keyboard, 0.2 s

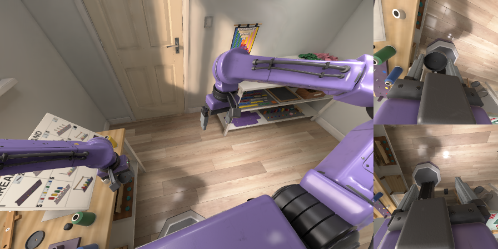R 112 353 318, 0 100 0, 95 0 31, 94. L -267 544 183, 0 100 0, 93 0 36, 57. Base. Camera 695, 0 75 66, 100 0 0

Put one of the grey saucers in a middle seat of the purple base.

L> x4 B -6 0 0.0
